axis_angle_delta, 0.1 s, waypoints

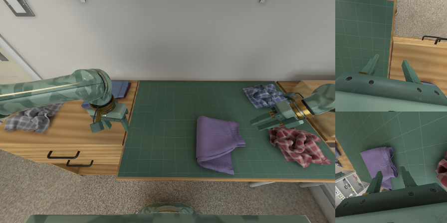R 434 -371 888, 7 57 -82, -8 -81 -57, 50. L 415 196 905, 0 0 -100, 14 99 0, 63. Base. Head 0 52. Camera 158 0 1325, 62 0 -78, 0 -100 0

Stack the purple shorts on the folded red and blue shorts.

right position: 0.0 0.0 0.0; rotation: 0.93 -0.11 0.36 0.3
left position: -0.1 -4.8 -0.3; rotation: -0.97 -0.25 -0.05 0.3
base: -0.1 0.0 0.1
head: 0.0 0.1
